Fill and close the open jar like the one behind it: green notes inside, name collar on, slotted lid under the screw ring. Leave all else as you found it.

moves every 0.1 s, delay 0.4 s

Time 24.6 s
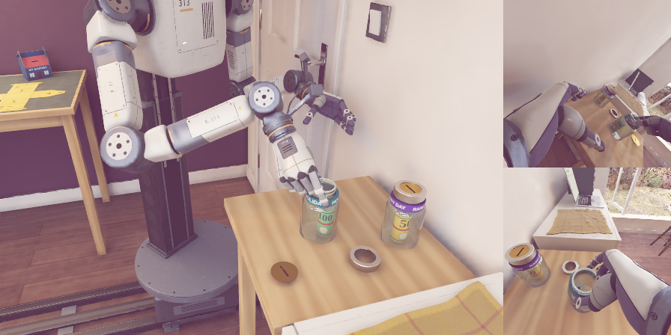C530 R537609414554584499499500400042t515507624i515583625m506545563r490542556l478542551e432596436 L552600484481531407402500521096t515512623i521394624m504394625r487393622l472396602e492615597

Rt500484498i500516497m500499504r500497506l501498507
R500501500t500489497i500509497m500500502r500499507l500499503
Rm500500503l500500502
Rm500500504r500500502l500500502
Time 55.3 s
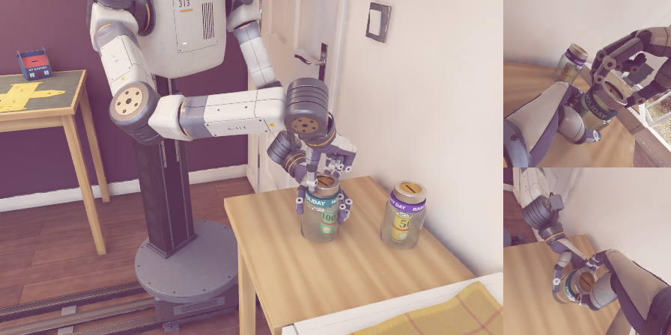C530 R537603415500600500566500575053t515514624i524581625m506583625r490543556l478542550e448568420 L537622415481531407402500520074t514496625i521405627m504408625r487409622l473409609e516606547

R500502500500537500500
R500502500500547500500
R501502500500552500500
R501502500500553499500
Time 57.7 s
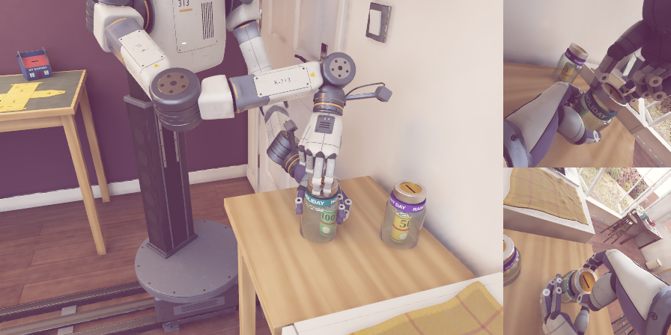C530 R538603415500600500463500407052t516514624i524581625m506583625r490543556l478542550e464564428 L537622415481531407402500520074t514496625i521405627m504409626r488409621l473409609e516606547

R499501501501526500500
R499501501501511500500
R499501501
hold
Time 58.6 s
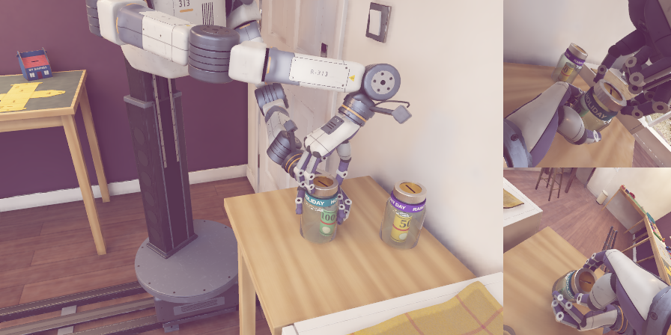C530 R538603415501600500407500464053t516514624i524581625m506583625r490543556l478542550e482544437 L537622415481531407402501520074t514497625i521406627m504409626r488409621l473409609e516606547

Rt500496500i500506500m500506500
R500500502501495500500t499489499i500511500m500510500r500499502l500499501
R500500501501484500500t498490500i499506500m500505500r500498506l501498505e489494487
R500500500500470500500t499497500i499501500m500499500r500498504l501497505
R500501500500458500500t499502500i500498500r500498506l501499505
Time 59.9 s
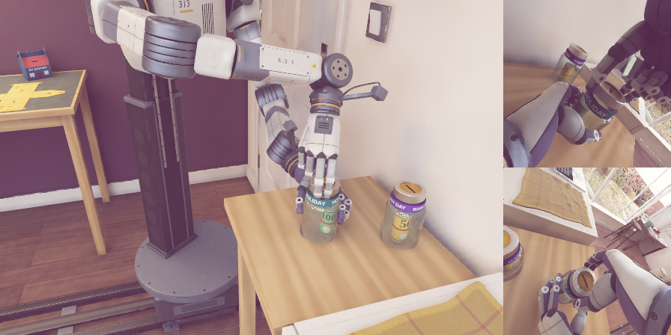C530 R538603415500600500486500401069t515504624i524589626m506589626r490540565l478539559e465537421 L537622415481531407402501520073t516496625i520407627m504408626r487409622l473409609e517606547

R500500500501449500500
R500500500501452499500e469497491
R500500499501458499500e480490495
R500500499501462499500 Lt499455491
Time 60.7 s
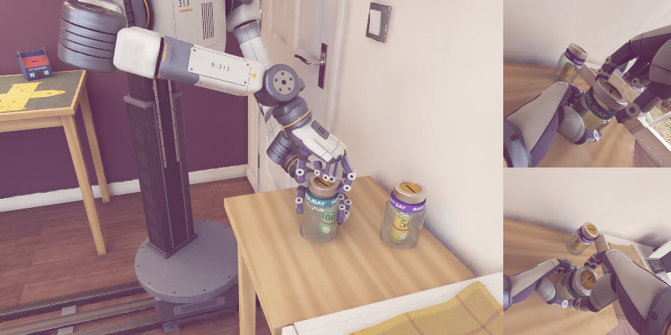C530 R537603416499600500596501471069t515504624i524589626m506589626r490540566l478539559e437530408 L537622415481531407402501520073t516496625i520407627m504408626r487409622l473409609e516606547

R500500500500464500500e506538503
R499502500500464500500e511541507
R500501500500465500500
R500500499500472500500
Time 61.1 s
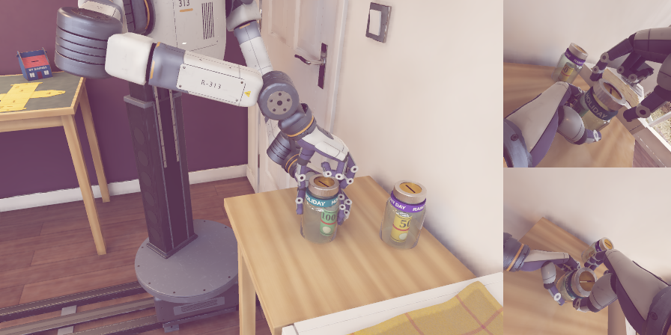C530 R537603416500600500598500518069t515504624i524589626m506589626r490540566l478539559e434532407 L537622415481531407402501520073t515496625i520407627m504408626r487409622l473409609e516606547

R501500500500483500500
R500500500
hold
hold
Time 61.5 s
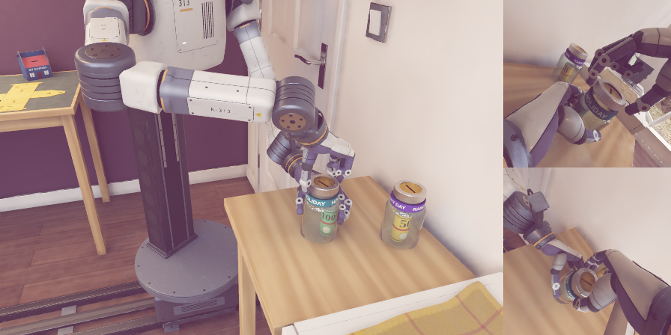C530 R537603415500600500578500563069t515504624i524589626m506589626r490540566l478539559e439547410 L537622415481531407402501520073t515496625i520407627m504408626r487409622l473409609e516606547

hold
hold
Rt500506500i500496500m500495500
hold
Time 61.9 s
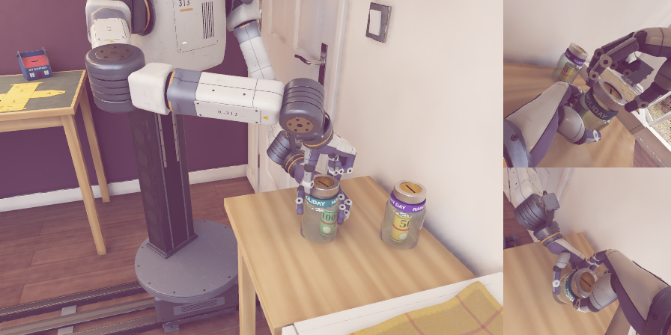C530 R537603416500600500571500570069t515504624i524589626m506589626r490540566l478539559e443548411 L537622415481531407402501520073t515495625i520407627m504408626r487409622l473409609e516606547

Rt500505500i500495500m500495500
Rt500505500i500495500m500495500
Ri500495500m500499499
Rt500499500i500495500
Rt500511500m500494499
Rt501528495i499487498m500485497r500500497l501500498
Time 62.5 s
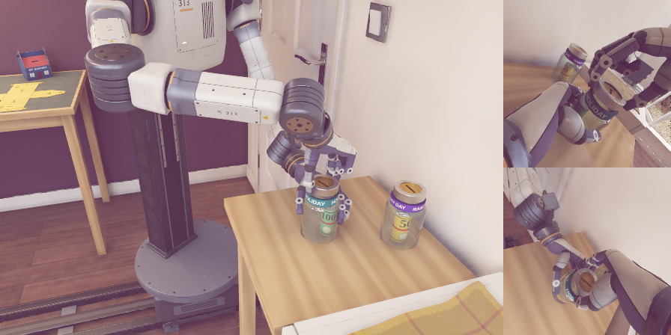C530 R537603415500600500571500570060t515510624i524585626m506585626r490540566l478539559e443548411 L537622415481531407402501520073t515496625i520407627m504408626r487409622l473409609e516606547

Rt503544487i498479496m500478494
Rt504544486i498478496m500477494r500500497l501501497
R500500500500504500500t504545485i498476495m499475493r500500497
R501500500500517500500l500500498
R501500500500530500500r500500497l500500498
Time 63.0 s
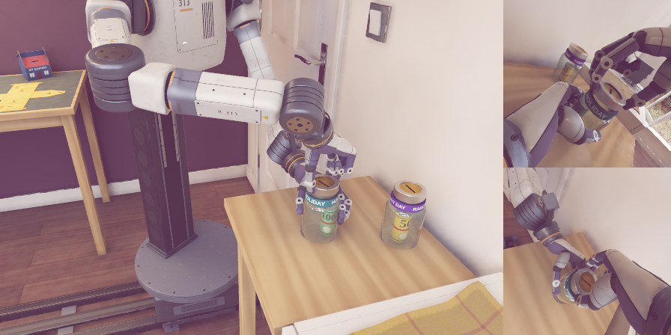C530 R537603416500600500571500570054t515513625i524581625m506583625r490540565l478539559e443548411 L537622415481531407402501520073t515495625i520407627m504408626r487409622l473409609e516606547

R500501500500536500500l500500498
R500501500500538499500i497476495r500501497l500501498
R501501500500538499500
R501501500500538500500r500501498l500501498
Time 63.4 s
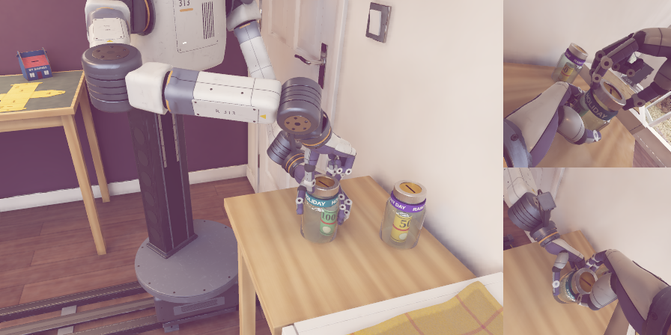C530 R537603415500600500578500562052t515514625i525580625m506583625r490540561l479540556e440547410 L537622415481531407402500520073t515495625i520407627m504408626r487409622l473409609e516606547

R501501499500537500500
R500501499500539500500
R500501499500543500500r499501499l500501499
R501501499500546500500
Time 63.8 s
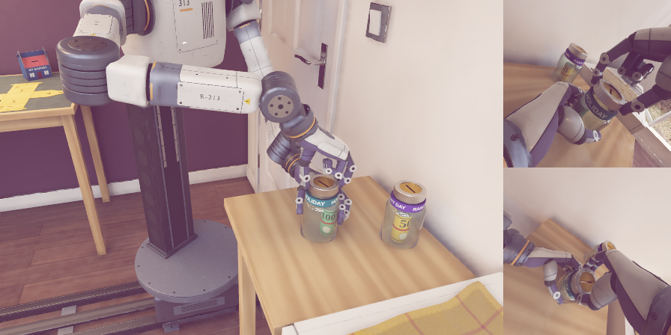C530 R537603416500600500599500514052t515514625i524581625m506583625r490541558l478541553e432543408 L537622415481531407402500520073t514495625i520407627m504408626r487409622l473409609e516606547

R501501499500549500500
R501501499500551500500e536506512 Li500514501
R501501499500553500500
R500501499500552501500
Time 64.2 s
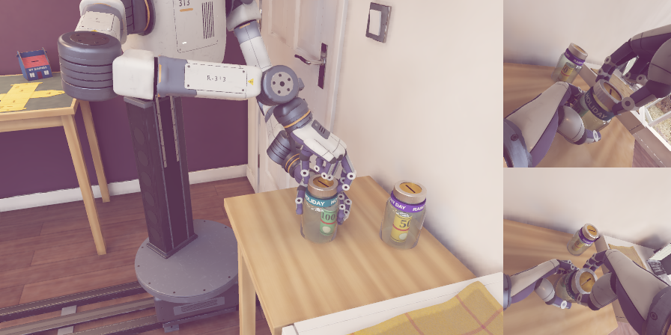C530 R537603416500600500591500459052t516514625i524581625m505583625r490542557l478542551e434542408 L537622415481531407402501520073t514496625i521407627m504408626r487409622l473409609e516606547

R499501499500551501500e542507522
R499501499500551501500
R499501499500551501500e539504526
R499502500500552501500e538492527 L500501500500500501500
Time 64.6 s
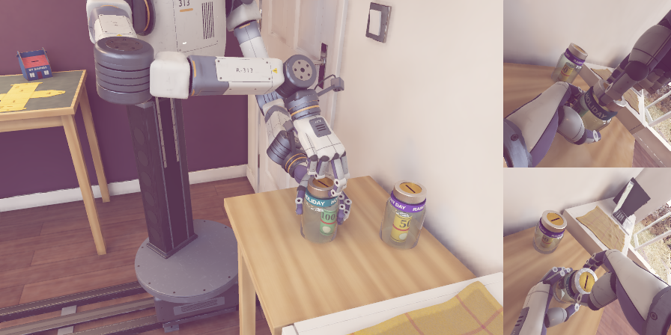C530 R538603416501600500541500409052t516514625i524581625m505583625r490542556l478542551e448545413 L537622415481531407402501520073t514496625i521408627m504408626r488409622l473409609e516606547

R499502500500552501500e537483528 Lt503455491r500509501
R499501499500547501500e533487528
R499501499500540500500
R499501500500528500500 Lr500508500
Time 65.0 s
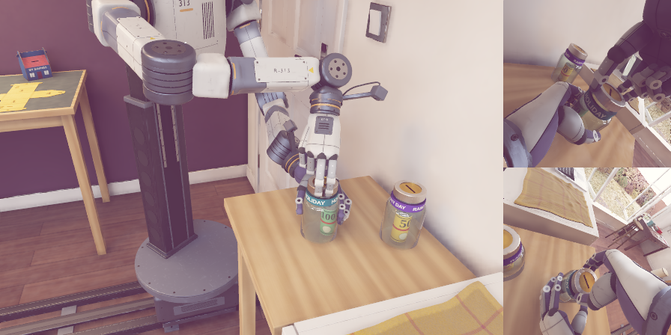C530 R538603415501600500469501405052t517514625i524581625m505583625r490542556l478542551e465548422 L537622415481531407402501520073t514496625i521408627m505408626r488409622l473409609e516606547

R499501500501513500500
R499501500501504500500
Rt501545484m500476494r500501499
hold
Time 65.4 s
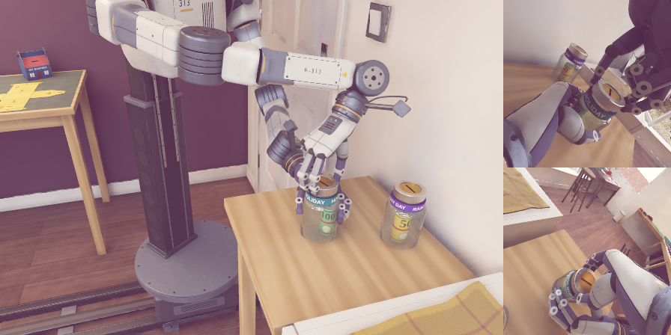C530 R538604415500600500416500446052t517514625i524580625m505582625r490542556l478542551e478544434 L537622415481531407402500520073t514496625i521408627m505408626r488409622l473409609e516606547

Rt500537490i498481497m500481496r500501500 L501501499
Rt500515498i499493499m500492498r500500501
R500501500500498500500t500499500i500501500m500501500r500499500
Rt500498500i500503500m500503500 Lt504455491m499519497
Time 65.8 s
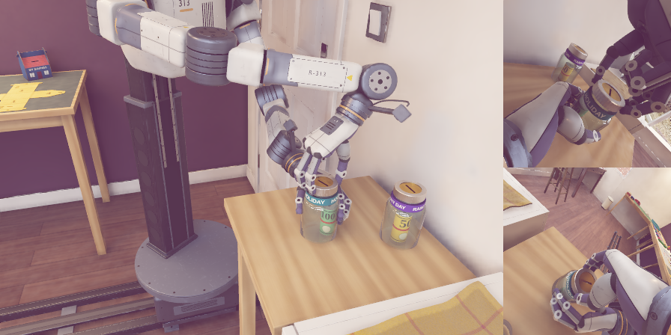C530 R538604415500600500410500457052t517514625i524580625m506582625r490543556l478542551e480544436 L537622415481531407402501521073t514496625i521408627m505408626r488408622l473409609e517606547

Rt500496500i500505500m499505500
R500500500501498500500t498489499i500511500m500511500r500498503l501498503
R500500500501496500500t497490499i500508500m500506500r500499506l500499503
R501500499500484500500t498496500i499502500m501500500r500499505l500499503
R501500499500470500500t499502500l501497504e482491480
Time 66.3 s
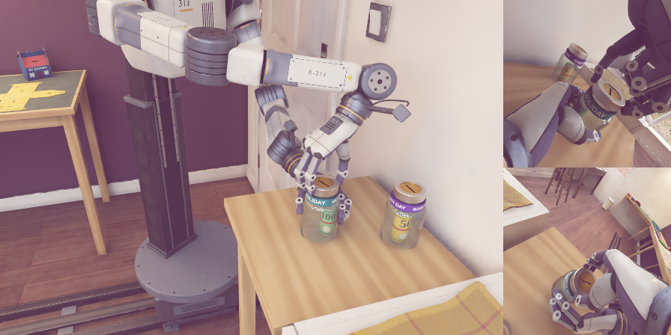C530 R538604415500600499410500456059t518510625i524583625m506584625r490542556l478542551e480544436 L537622415481531407402500520073t515495625i521407627m504408626r488409622l473409609e516606547

R500500500500457500500t500504500i500498500r500500502l501498504
R499500501500449500500t500503500r500500502l501499503
R500500501500446500500r500500502
R500500501501444500500r500500502l500500502e461485471
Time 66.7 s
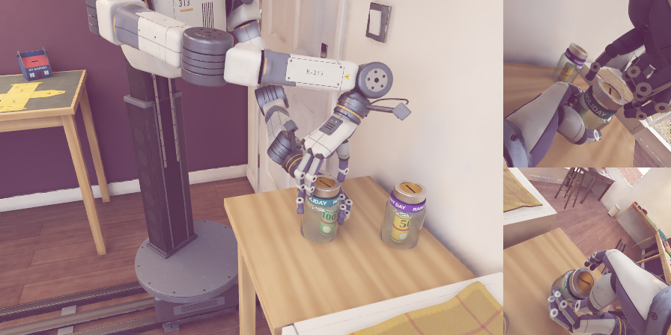C530 R538604415500600500418500442074t515501624i524590625m506590626r490540561l478541554e478544434 L537622415481531407402500520073t516495625i521407627m504408626r487409622l473409609e516606547

R500500501501445500500r500500502 Lt501456491i500514502
R499500501500445500500r500500502e457489476
R499500501500445499500
R499500501501445500500e457493482
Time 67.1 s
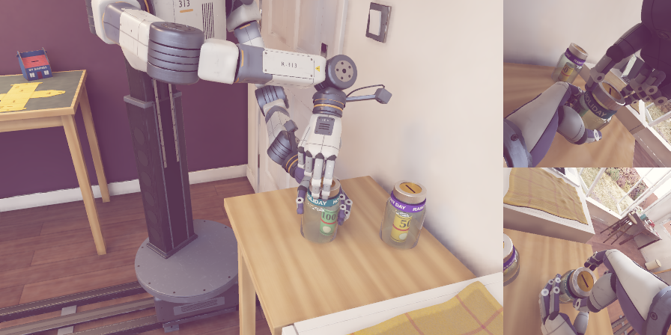C530 R538604415500600500479500402070t515504624i524589625m506589626r490540564l479539558e466540422 L537622415481531407402500520073t516495625i521407627m504408626r487409622l473409609e517606547

R499500500501445500500
R499500500501447500500e469491491 Le501500500
R500500500501454499500
R501499499501462499500e488493498 Lt500456492m501519498
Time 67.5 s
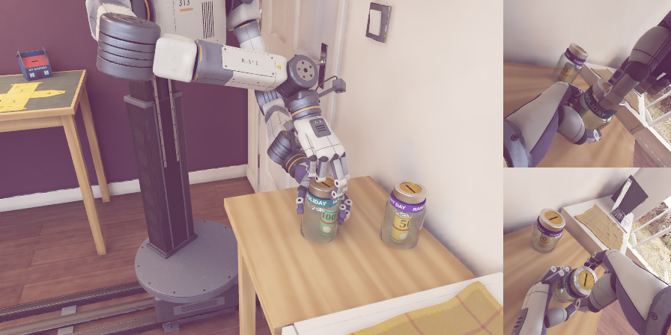C530 R537604416499600500556500417069t515504624i524589625m506589626r490540566l478539560e449535412 L537622415481531407402501520073t516495625i521405627m504408626r487409622l473409609e516606547

R500500499501467499500
R500499498500469499500
R500500498500468500500
R500501499500468500500e503526501
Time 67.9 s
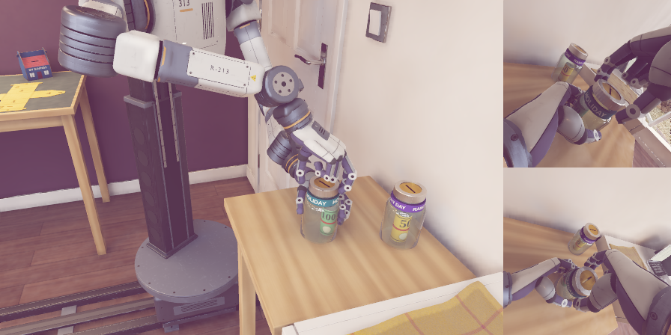C530 R537604416499600500597501474070t515504624i524589625m506589626r490540566l478539560e436532408 L537622415481531407402501520073t515495625i521405627m504408626r487409622l473409609e516606547

R501500500500467500500e506535504 Le499500500
R500500500500466500500
R500500499501468500500
R500501500500478499500
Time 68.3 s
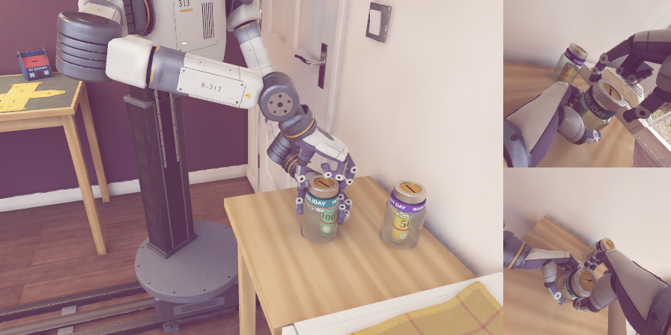C530 R537604415499600500598501519069t515504624i524589625m506589626r490540566l478539560e434534407 L537622415481531407402500520074t515495625i521406627m504408626r487408622l473409609e517606547

hold
R499500500500498500500
hold
hold
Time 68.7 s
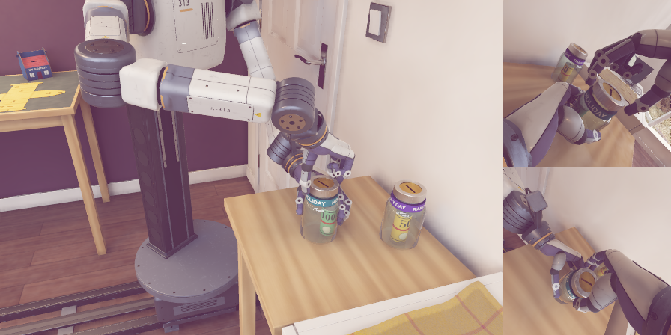C530 R537604415500600501579500561069t515504624i524589625m506589626r490540566l478539560e439545410 L537622415481531407402500520074t514495625i521406627m504408626r487409622l473409609e516606547

R501501500t500506500i500495500m500495500
hold
Rt500506500i500495500m500495500
Rt500505500i500495500m500495500
Rt499500500i500495500m500499500
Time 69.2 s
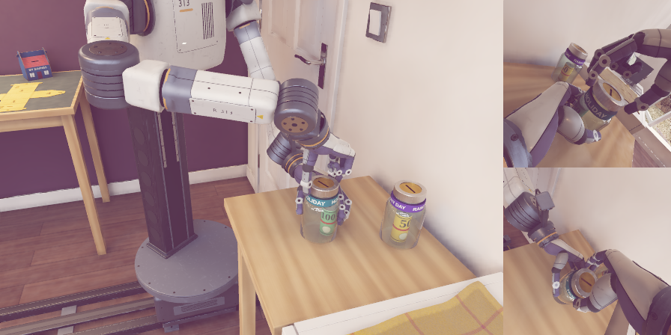C530 R537604416500600500577499564069t515504624i524589625m506589626r490540566l478539560e440546410 L537622415481531407402500520074t514495625i521406627m504408626r487409622l473409609e516606547

Ri500495500
Rt500507500i499497500m500496499 Lt502455491
Rt502526497i499490499m500487498r500500498l501501498
Rt504541490i498481497m499480495r500500497
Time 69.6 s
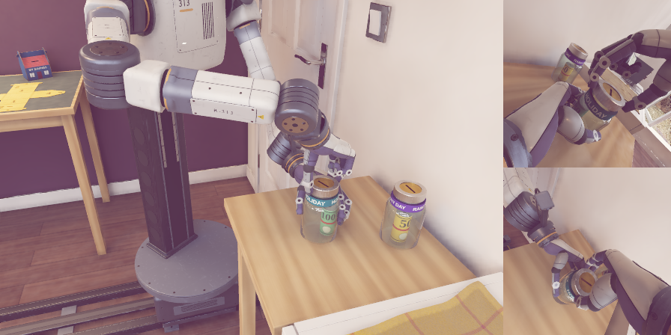C530 R537604416500600500577500564058t515510624i524583625m506584626r490540566l478539560e441546410 L537622415481531407402500520074t514495625i521406627m504408626r487409622l473409609e516606547

Rt504546486i498478495m499477493r500500497l501500497
R500500499500507500500t504546485i498476495m499475493r500500497l500500497
R501500500500521500500r500500497
R500501500500532500500r500500497l500501498
R500501500500535500500r500500497l501501498
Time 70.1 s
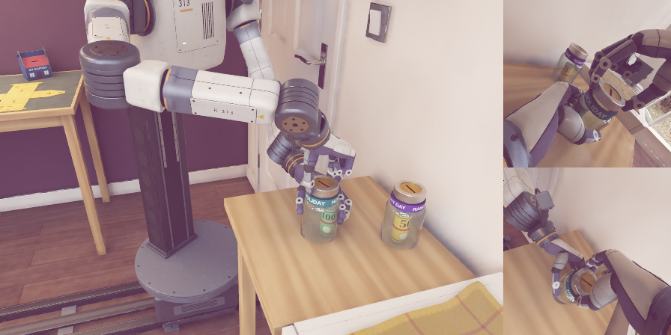C530 R537604416500600500577500564054t515512624i524580626m506583625r490540564l479540558e441546410 L537622415481531407402500520074t515495625i521406627m504408626r487409622l473409609e516606547

R500501499500536500500
R501501500500536500500r500501497l500501498
R501501500500537500500e498494499
R501501499500537500500
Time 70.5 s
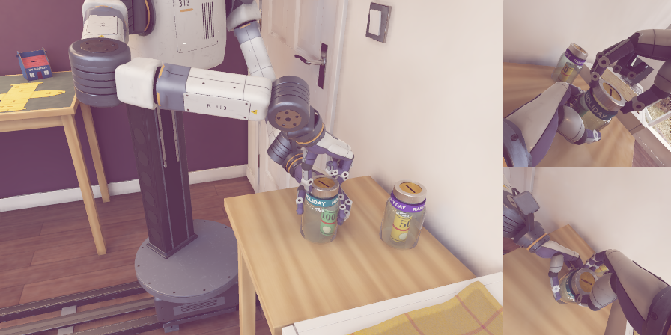C530 R537604416500600500590500543053t515513625i525580625m506583625r490540561l479540555e436544408 L537622415481531407402500520074t515495625i521406627m504408626r487409622l473409609e516606547

R500501499500540500500t505545485r500501499l500501499
R500501499500544500500
R501501499500547500500
R501501499500550501500r499501499e533503510
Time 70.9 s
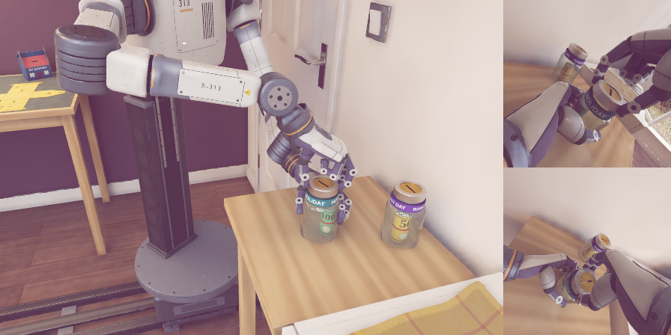C530 R537604416500600500600500493053t515513625i525580625m506583625r490541557l479541552e433539407 L537622415481531407402500520074t515496625i521406627m504408626r487409622l473409609e516606547

R501501499500552501500
R500501499500553501500
R500501500500552500500e543508521
R499501500500551501500
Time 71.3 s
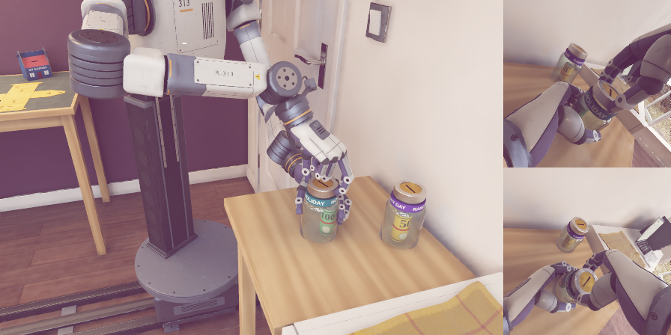C530 R537604416501600500578500437053t516514625i525580625m506583625r490542557l478542551e438541409 L537622415481531407402500520073t514496625i521406627m504408626r487409622l473409609e516606547

R499501500500547501500 Lt504455491i499514501
R499501500500539501500
R499501500500526501500
R499501500500513501500
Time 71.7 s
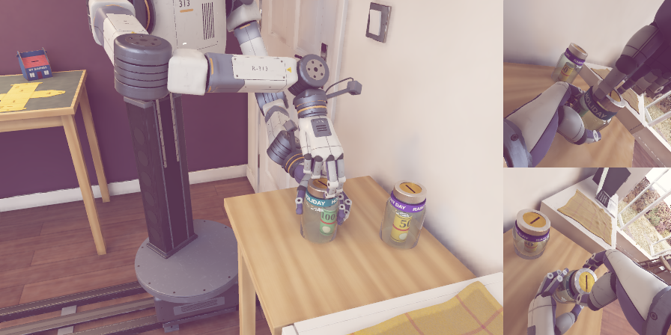C530 R538604415501600500514500401053t516514625i525580625m506583625r490542556l478542551e455544416 L537622415481531407402500520074t514496625i521406627m504408626r488409622l473409609e516606547

R498501500501504500500
hold
hold
R499501501501515501500t509545485i495477495r500501500e513489508
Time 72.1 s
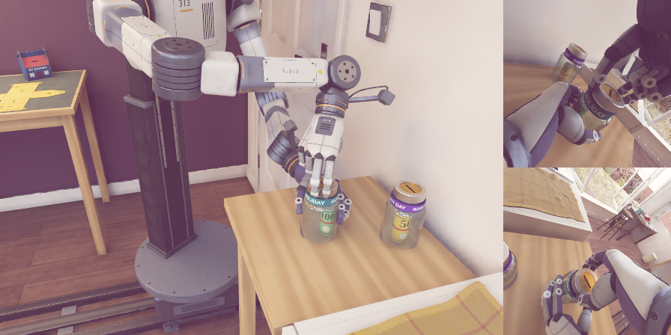C530 R538604415500600499460499408053t512514624i526579625m507583626r490542556l478542551e467547424 L537622415480531407402501521073t514496625i521407627m505408626r488408622l473409609e516606547

R499501501501526501500e521483514
R500501501501521500500t511545485
Lt507454491
Rt516545485m498473492
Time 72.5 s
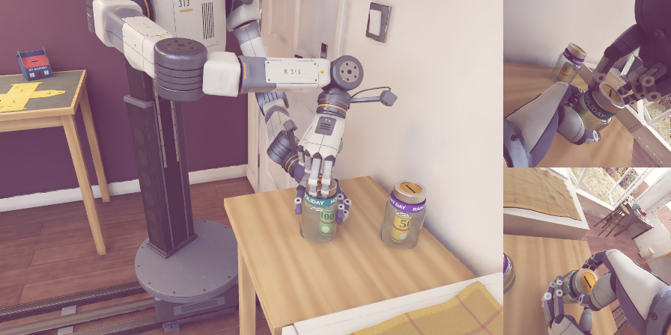C530 R538604415500600499457500410052t512514624i526579625m507583626r490542556l478542551e467548424 L536622415480531407402501521073t514496624i521408627m505408626r488408622l473409609e517606547

hold
Rt517545484 Lt509454491i499511501m498518498
R499502501501504500500
R499502501501509500500
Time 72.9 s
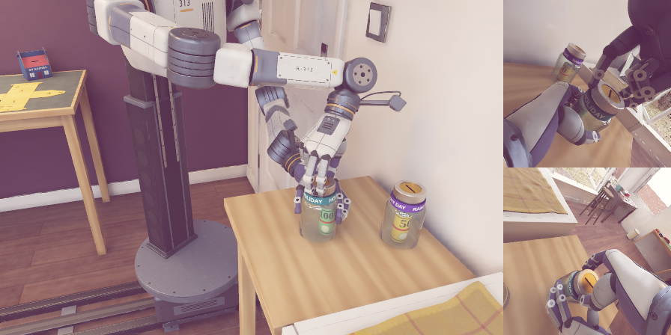C530 R538604415500600499437499423051t508514624i525577625m507584626r490543556l478542551e473543428 L536621415479531407403501522073t512496624i521408627m505408626r488409622l473409609e517606547

R499502501501510500500t515545484
hold
hold
R498502501502503500500t512535491i496484497m498479495 Lt507465496i499508501m499514499r499506500
